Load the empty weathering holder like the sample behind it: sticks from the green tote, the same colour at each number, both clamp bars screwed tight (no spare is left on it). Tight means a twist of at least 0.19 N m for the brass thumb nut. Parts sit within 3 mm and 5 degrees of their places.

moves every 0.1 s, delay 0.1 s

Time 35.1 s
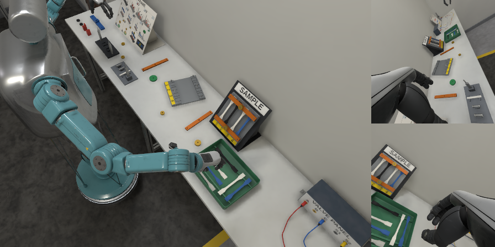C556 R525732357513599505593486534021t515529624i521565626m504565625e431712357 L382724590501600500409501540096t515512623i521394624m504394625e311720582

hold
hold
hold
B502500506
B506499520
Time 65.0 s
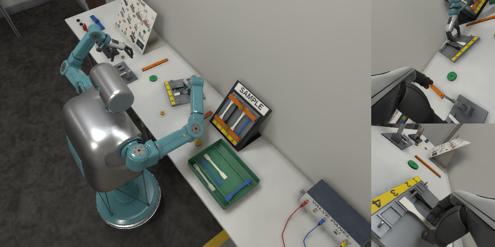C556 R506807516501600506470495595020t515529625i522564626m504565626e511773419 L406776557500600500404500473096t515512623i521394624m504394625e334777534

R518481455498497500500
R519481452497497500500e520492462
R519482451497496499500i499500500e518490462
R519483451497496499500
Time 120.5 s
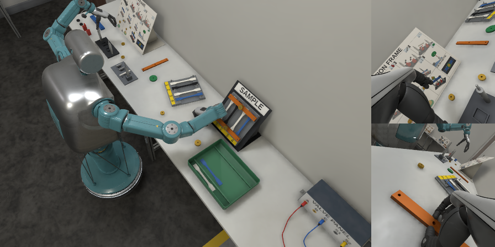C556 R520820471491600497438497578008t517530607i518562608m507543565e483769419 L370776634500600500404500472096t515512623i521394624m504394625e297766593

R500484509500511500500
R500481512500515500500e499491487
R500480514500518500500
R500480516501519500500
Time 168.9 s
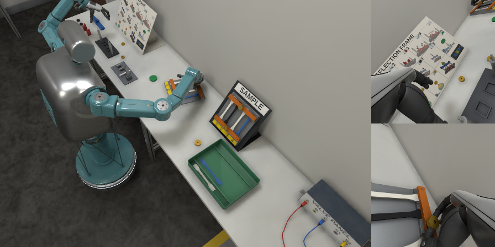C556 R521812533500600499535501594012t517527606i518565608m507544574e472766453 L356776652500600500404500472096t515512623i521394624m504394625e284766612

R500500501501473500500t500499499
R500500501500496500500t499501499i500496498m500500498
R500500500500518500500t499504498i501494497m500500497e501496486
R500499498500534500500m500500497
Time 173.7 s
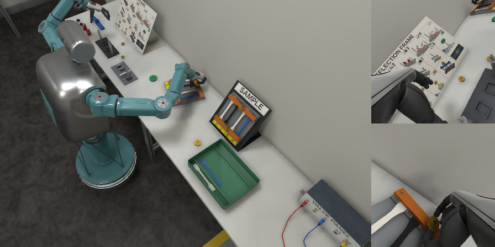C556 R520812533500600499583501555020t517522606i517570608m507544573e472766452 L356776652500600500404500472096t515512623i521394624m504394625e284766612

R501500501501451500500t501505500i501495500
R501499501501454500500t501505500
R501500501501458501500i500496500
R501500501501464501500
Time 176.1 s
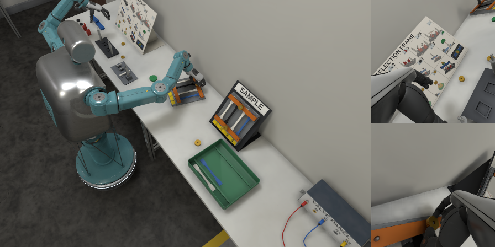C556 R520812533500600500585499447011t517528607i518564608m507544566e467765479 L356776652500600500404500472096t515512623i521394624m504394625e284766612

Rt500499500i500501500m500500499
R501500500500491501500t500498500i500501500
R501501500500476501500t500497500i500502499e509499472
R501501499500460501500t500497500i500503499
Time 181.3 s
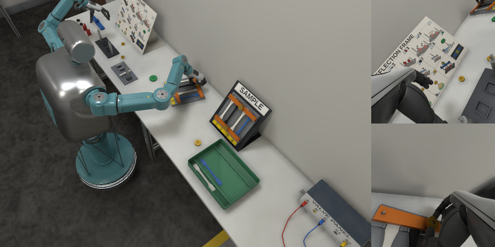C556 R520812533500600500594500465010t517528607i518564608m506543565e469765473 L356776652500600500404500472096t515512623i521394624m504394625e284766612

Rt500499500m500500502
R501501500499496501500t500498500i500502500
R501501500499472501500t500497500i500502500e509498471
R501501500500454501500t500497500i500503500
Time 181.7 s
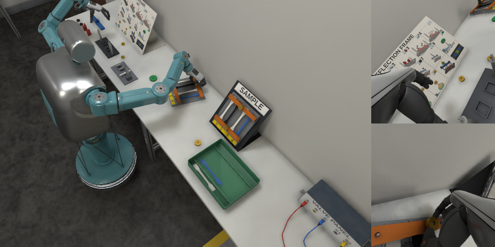C556 R520812533501600500590499457013t517526607i518566608m506543567e468765477 L356776652500600500404500472096t515512623i521394624m504394625e284766612

R501501499500445501500t499496500i499504500
R500501499500442501500t499496500
R500500500500443501500t500499499m500500502e503498459
R500500501500446501500m500500504
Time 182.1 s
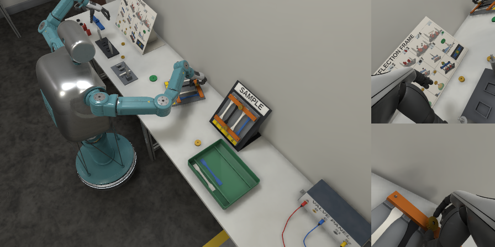C556 R520812533500600499591500541020t516522607i517570608m506543568e472765454 L356776652500600500404500472096t515512623i521394624m504394625e284766612

R500499501501450501500t501504500i501496500m500500507e500497482
R501500500501453501500t501505500i501494499
R502499500501454501500
R501500501501458501500i500497500
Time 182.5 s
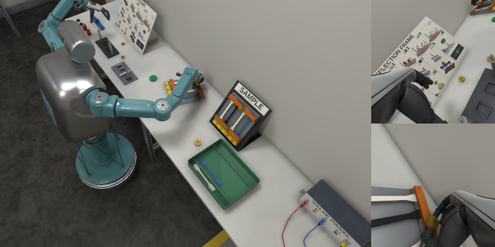C556 R521812533500600499544501590013t517526606i518566608m506543574e472765451 L356776652500600500404500472096t515512623i521394624m504394625e284766612

R500500502501465500500t501502500i499500500
R499500501t500499500i500499500
R499500500500505500500t500500499i501497498m500500499
R500500499500525500500t500502498i501494497m500500497
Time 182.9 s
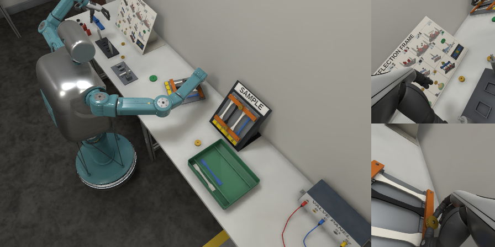C556 R521812533500600500519500598013t517526606i517565608m506543574e472766456 L356776652500600500404500472096t515512623i521394624m504394625e284766612

R500500499500537500500i501495498e501492479
R500499499500542500500t500503499m500500497
R499499499501545499500t500503499i501495498m500500497
R499499499501548499500t500503499m500500497
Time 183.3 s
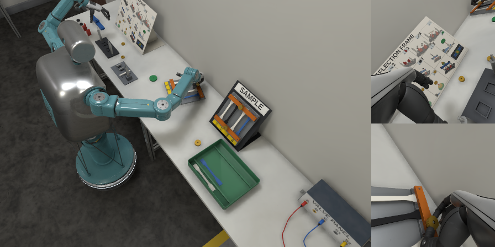C556 R520812533500600499569501572011t517528606i518564607m507543570e472763450 L356776652500600500404500472096t515512623i521394624m504394625e284766612

R500499500500551500500m500500497
R500499500500554500500m500500497
R500499500500556499500m500500497
R500500500500557499500
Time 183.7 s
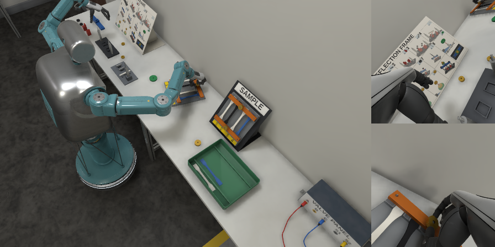C556 R520812532500600500600500504011t517528606i518564607m507544567e472764461 L356776652500600500404500472096t515512623i521394624m504394625e284766612

R500499501500550500500m500500497
R500499500499539500500
R500499500499525500500
Rm500501499
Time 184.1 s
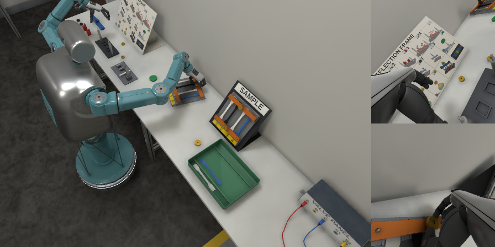C556 R520812533500600500586500450011t516528607i518564607m507544564e468764478 L356776652500600500404500472096t515512623i521394624m504394625e284766612

R501500500500503500500
hold
hold
R500500500500500500500
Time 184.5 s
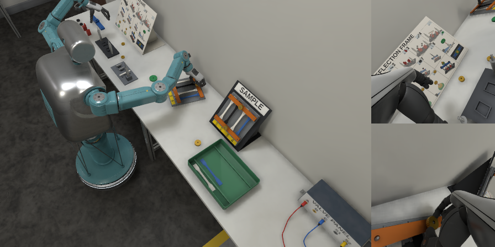C556 R520812533500600500585500447011t516528607i518564607m507544563e467764479 L356776652500600500404500472096t515512623i521394624m504394625e284766612

hold
hold
hold
R500500500500500500500
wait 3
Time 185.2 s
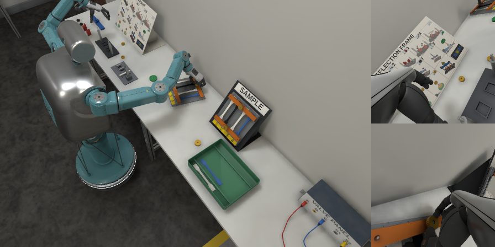C556 R520812533501600500585499447011t517528606i518564607m507544563e467764479 L356776652500600500404500472096t515512623i521394624m504394625e284766612

R501500500500503501500t502502498
Rt501501499i500498499
R501499500500493501500t499500500i500501500
R501499500500478500500t499499500
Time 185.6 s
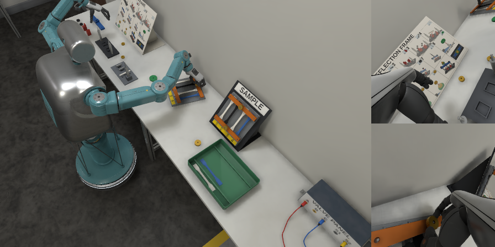C556 R520812533500600500586500449012t517528606i518565608m507544563e467764479 L356777652500600500404500472096t515512623i521394624m504394625e284766612

R502500500500461500500t499498500i500501500
R502501500500448500500t500497500i500502499
R501501499500443501500t500496501i500504500e509499447
R500500499500442501500t500496500
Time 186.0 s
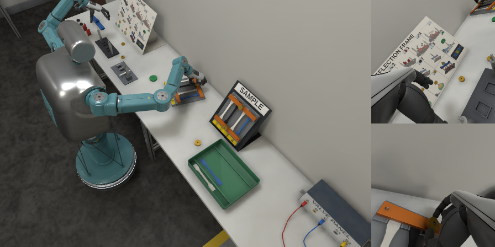C556 R520812533500600499599500512016t516525607i518568607m507544563e472765460 L356776652500600500404500472096t515512623i521394624m504394625e284766612

R500499500501445500500m500500501
R500499501501448500500t500501499i499500500m500499508e500498477
R501500501501452500500t501505499i500495500m500499511
R501500501501454500500t501505500
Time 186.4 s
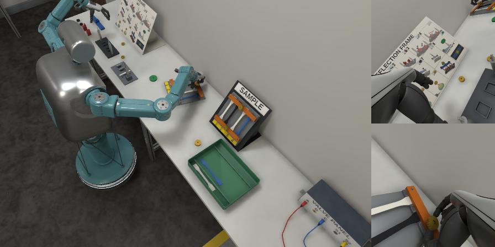C556 R520812533500600499564500577017t517524606i517568608m507543570e472764450 L356776652500600500404500472096t515512623i521394624m504394625e284766612

R501501500500456501500t501505500i501495500
R501500501500461501500i499500500
R499500501501470500500t500499500i500499500
R499500500501493499500t499499499i500497499m500500499
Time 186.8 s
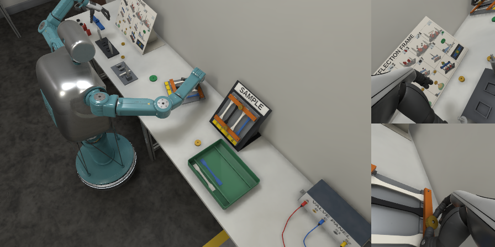C556 R521812533500600500515500599012t518527607i517566608m507543574e472766457 L356776652500600500404500472096t515512623i521394624m504394625e284766612

R500500500500517500500t500502498i501495498m500500497e501496486
R500500499499533500500t500505498i501494498
R500500499500541500500i501495498m500500497
R499500499500545500500t500506499i501493498m500500497e499506492
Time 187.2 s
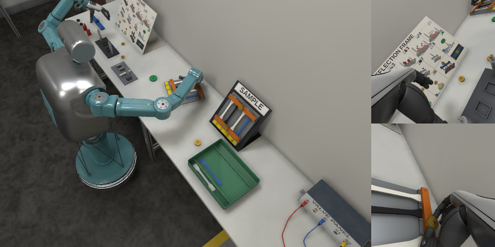C556 R520812533500600499551501586011t517528606i518564607m507543571e472764451 L356776652500600500404500472096t515512623i521394624m504394625e284766612

R499500499500549500500m500500497
R500500499500553499500t501505498i501492497m500500497
R499500500500556499500i501493497m500500497
R499500500500557499500t501504498m500500497
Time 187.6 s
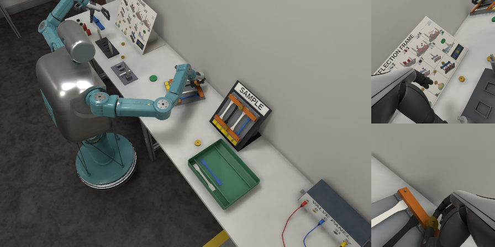C556 R520812533500600500596500529010t517528607i518564608m507544567e472766456 L356776652500600500404500472096t515512623i521394624m504394625e284766612

R499500500500558500500i501494498m500500497
R499500500500555500500t500502499i501496499m500500499e490495554
R499500501500545500500t500501500i500499500m500500501
R500500500499528500500t500499500i500501500m500500502
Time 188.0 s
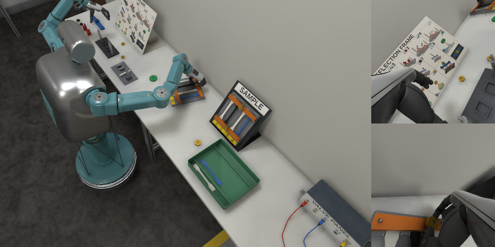C556 R520812533500600501589500455011t517528607i518564608m507544565e468765476 L356776652500600500404500472096t515512623i521394624m504394625e284766612

R500500500499502500500t500498500i500502500
R501500500499478500500t500497500i500502499
R501501499500459500500t500497500i499502499
R501501500500448501500t500495501i499504500e511500448
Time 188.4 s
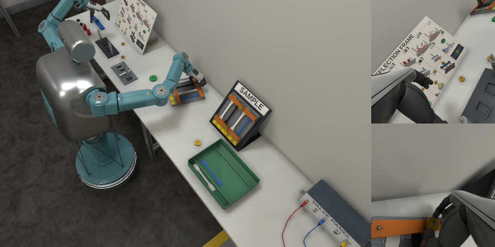C556 R520812533501600500597499476015t517525607i517566608m507544567e470766470 L356776652500600500404500472096t515512623i521394624m504394625e284766612

R500501500500442501500t500496500
R500500500500442501500t500499499i500503500m500500502
R500500500501445501500t500501499m500500505
R501499501501448501500t500503499i500497499m500500507e500496479
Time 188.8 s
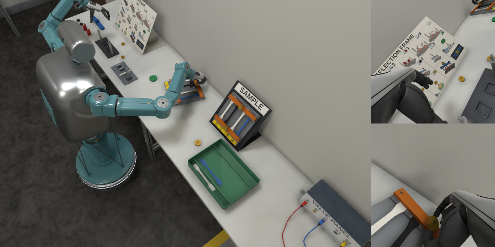C556 R520812533500600499584501554019t517522607i517570608m507543569e472766452 L356776652500600500404500472096t515512623i521394624m504394625e284766612

R501499501501451500500t500505500i500495500
R501499501501453500500t500505500
R501500501501457501500i500496500
R501500501501464501500
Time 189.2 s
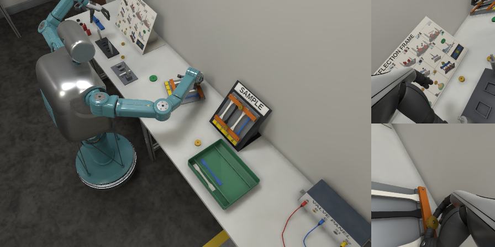C556 R521812533500600499533501595012t517527607i517566608m507543574e472766453 L356776652500600500404500472096t515512623i521394624m504394625e284766612

R500500501501473500500t500499500i500499500
R499500501500485499500t500500499i501498499
Rt500503498i501495498m500500497
Rt500505498i501494497
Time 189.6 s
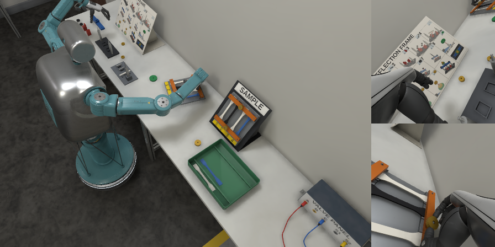C556 R520812533500600500508500600012t517527606i518564608m507544573e471767459 L356776652500600500404500472096t515512623i521394624m504394625e284766612

Rm500500497
Rt501506498i501493497m500500497
Ri501493498m500500497
Rm500500497
Rm500500497
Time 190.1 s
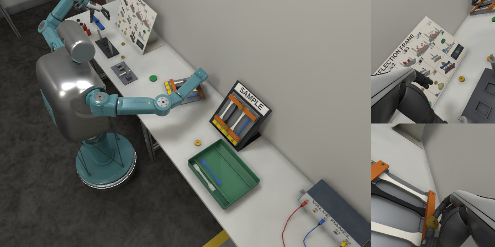C556 R520812533500600500508500600011t517528606i518564608m507544569e471767459 L356776652500600500404500472096t515512623i521394624m504394625e284766612

hold
Rt500504498m500500497
Ri501494497m500500497
Rt500503498
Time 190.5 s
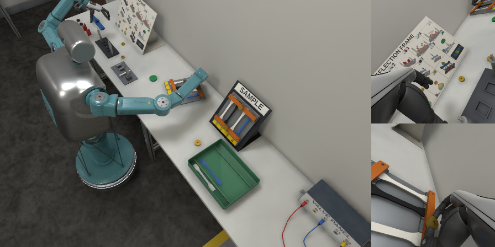C556 R520812533501600500508500600011t517528607i518564608m507544565e471767459 L356776652500600500404500472096t515512623i521394624m504394625e284766612

R500500500500501500500i501495498m500501498
R500500500500509500500
R500500500500520500500
R500500500500532500500e502494478
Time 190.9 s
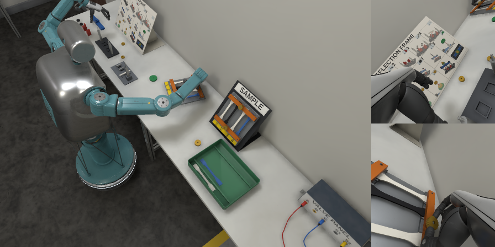C556 R520812533500600500517500599011t517528607i518564608m507545563e472767455 L356776652500600500404500472096t515512623i521394624m504394625e284766612

R500500500500540500500
R500500500500545500500
R500500500501548500500
R500500500501550500500
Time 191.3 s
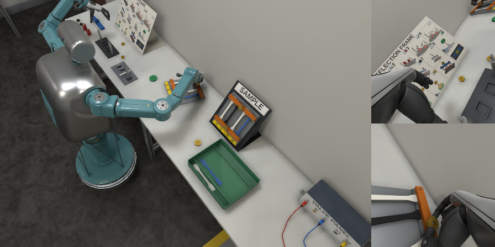C556 R520812533500600499568500574011t516528606i518564608m507545563e472764450 L356776652500600500404500472096t515512623i521394624m504394625e284766612

R499499500500553500500
R499499500500556500500
R499499501500557500500
R500499501500556500500
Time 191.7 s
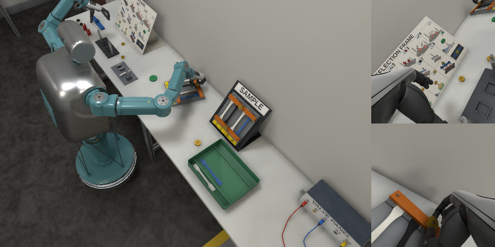C556 R520812533500600500600500506011t515529606i518564608m507545563e471765463 L356776652500600500404500472096t515512623i521394624m504394625e284766612

R499499502499546500500t504502499
R499500501499534500500
R499500500499519500500
Ri500495498m500500501
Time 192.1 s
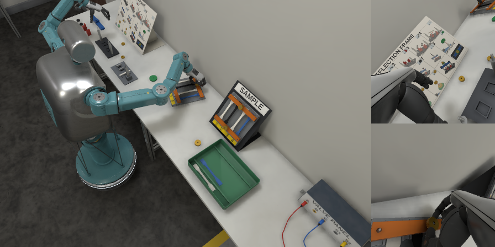C556 R520812533501600501587500450011t517528607i518564608m507545563e467765479 L356777652500600500404500472096t515512623i521394624m504394625e284766612

R499500499499502501500
hold
Ri501496498m500500501
hold
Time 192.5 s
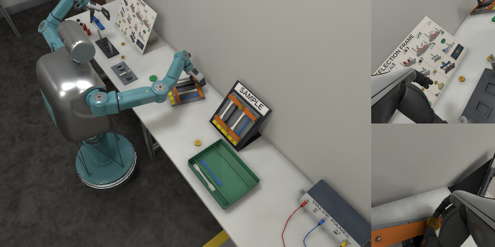C556 R520812533500600500585500448011t517528607i518564608m507545564e467765480 L356776652500600500404500472096t515512623i521394624m504394625e284766612

R499500499500502500500t500501499i500498499
R500500500500504500500t499500500i499500500m500500499
R500500500500499500500t500499500i500501500
R500500500500488500500t500498500i500502500
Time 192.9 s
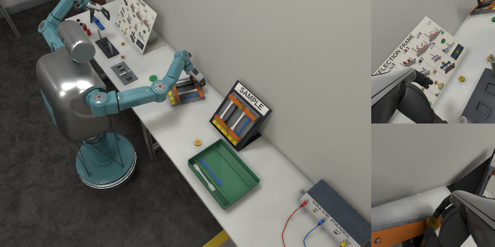C556 R520812533500600500584500445012t517528607i517565608m507545564e467765481 L356776652500600500404500472096t515512623i521394624m504394625e284766612

R501501500500473500500t500497501i500502500e510499469
R501500500500460500500t499497500i499503500
R500500499500452500500t499496500i499504500m500499504
R500501500501450501500m500500506
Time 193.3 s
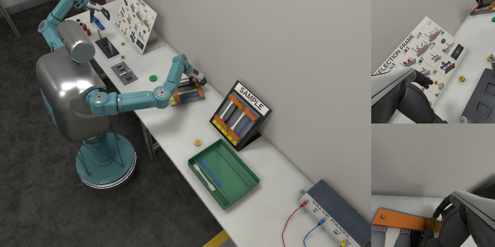C556 R520812533500600499600500495018t517524607i517569608m507544564e471765465 L356776652500600500404500472096t515512623i521394624m504394625e284766612

R500500500501449501500t500499499m500500506
R500499500501449501500i500500499m500500506e502498466
R501499500501454500500m500499505
R502499501501464500500t500501500
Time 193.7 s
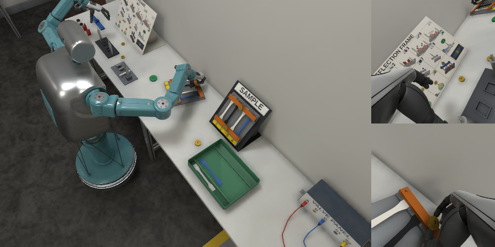C556 R520812533500600499579500561019t517523606i517570608m507544572e472765451 L356776652500600500404500472096t515512623i521394624m504394625e284766612

R501500501501477500500
R500499500501490500500
hold
hold
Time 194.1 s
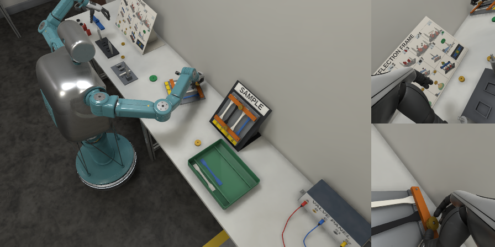C556 R520811533500600500565500576018t517524606i517570607m507543574e472765449 L356776652500600500404500472096t515512623i521394624m504394625e284766612

Rt500502500i500497500m500500501
Rt501508500i501492500
Rt500505500i500499500
Rt501507497i501494497m500500498
Rt501512494i502489494m500500497
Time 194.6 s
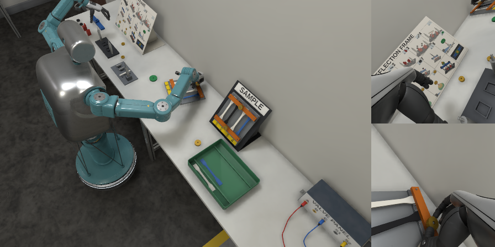C556 R520811533500600500565500576012t517528607i517566608m507543574e472765449 L356776652500600500404500472096t515512623i521394624m504394625e284766612

Rt502516492i503484492m500500497
Ri503485493m500500497
Rt502518492i503484492m500500497
Rm500500497
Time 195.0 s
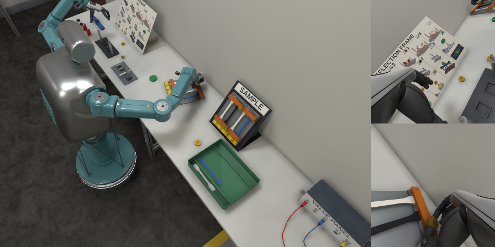C556 R520811533500600500565500576010t518529606i518565607m507543570e472765449 L356776652500600500404500472096t515512623i521394624m504394625e284766612

Ri503483492m500500497
Rm500500497
hold
R500501500500504500500m500500497
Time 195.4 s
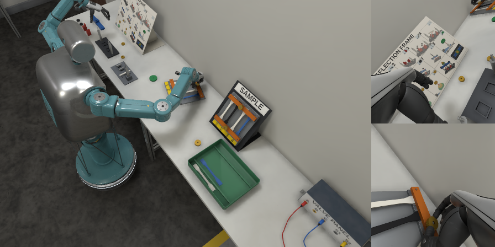C556 R520811533500600500565500576010t517529607i518565608m507543566e472765449 L356776652500600500404500472096t515512623i521394624m504394625e284766612

R500501500500512500500
R500501500500517500500
R501501500500519500500m500501498
R501501500499520500500
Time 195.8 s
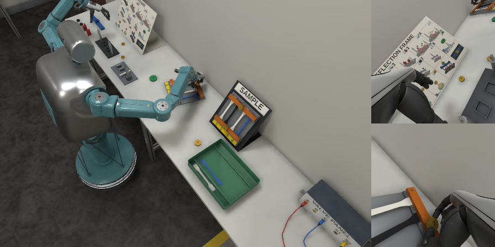C556 R520811533500600501579499561010t516529607i518565608m507544564e472765451 L356776652500600500404500472096t515512623i521394624m504394625e284766612

R501501500499520500500
R501501500500520500500e500497510
R500501499500520500500
R500501499500520500500
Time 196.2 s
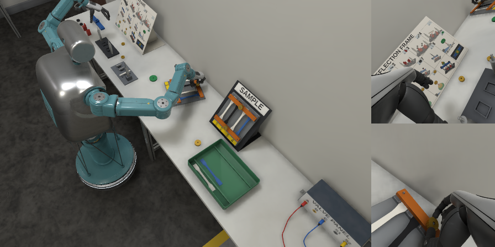C556 R520811533501600500593499536011t514529607i518565608m507544563e472765455 L356776652500600500404500472096t515512623i521394624m504394625e284766612

R500501499500519501500
R500501499500517501500
R500501500499512500500
R500501500499508500500t508518491m500501500
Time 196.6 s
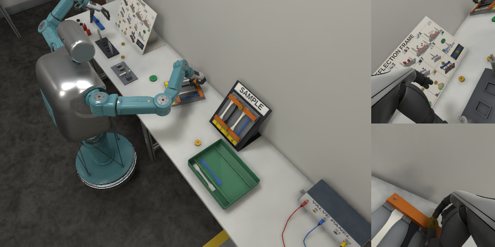C556 R520811533500600500599500514010t513529607i518564608m507544563e472765459 L356776652500600500404500472096t515512623i521394624m504394625e284766612

R500501500500507500500
R500501500500507500500
R500501501500507500500
R500501501500507500500
